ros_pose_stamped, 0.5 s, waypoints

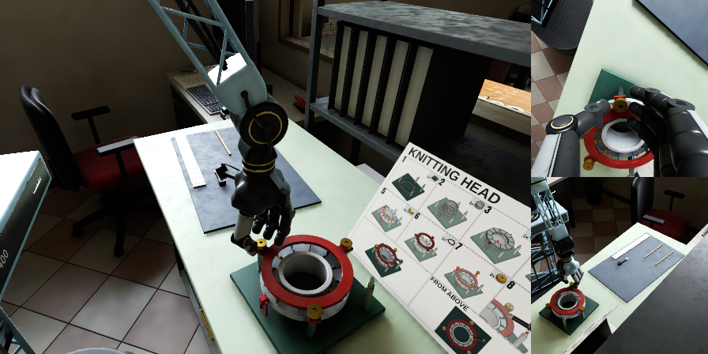R 606 -31 126, 1 0 -100, 80 60 0, 30, tips 0 -28 176, 30 25 178, 0 26 178, -30 25 178. Base. Camera 476 -516 632, 23 79 -57, 96 -28 0
pose: {position: {x: 0.6061, y: -0.0308, z: 0.1259}, orientation: {x: 0.446, y: 0.895, z: 0.001, w: 0.003}}
gripper: {position: 0.0301}
thumb: {thumb_x: 0.0000, thumb_y: -0.0276, thumb_z: 0.1761}
index: {index_x: 0.0303, index_y: 0.0251, index_z: 0.1776}
middle: {middle_x: 0.0000, middle_y: 0.0258, middle_z: 0.1784}
ring: {ring_x: -0.0303, ring_y: 0.0251, ring_z: 0.1776}
base: {forward: 0.0000, left: 0.0000, turn_left: 0.000}

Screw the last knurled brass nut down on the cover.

pose: {position: {x: 0.6077, y: -0.0322, z: 0.1257}, orientation: {x: -0.075, y: 0.997, z: 0.000, w: -0.001}}
thumb: {thumb_x: 0.0000, thumb_y: -0.0274, thumb_z: 0.1761}
index: {index_x: 0.0303, index_y: 0.0252, index_z: 0.1775}
middle: {middle_x: 0.0000, middle_y: 0.0254, middle_z: 0.1786}
ring: {ring_x: -0.0303, ring_y: 0.0252, ring_z: 0.1775}
base: {forward: 0.0000, left: 0.0000, turn_left: 0.001}
